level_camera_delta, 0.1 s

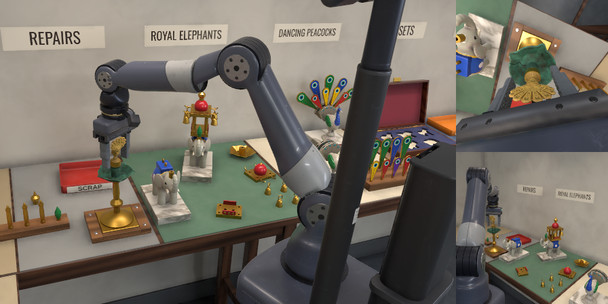R -247 597 1113, 0 100 0, -47 0 -88, 63. Base. Camera 807, 4 45 89, 100 -8 0

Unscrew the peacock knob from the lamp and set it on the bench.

R500500500500523500462 B500500500
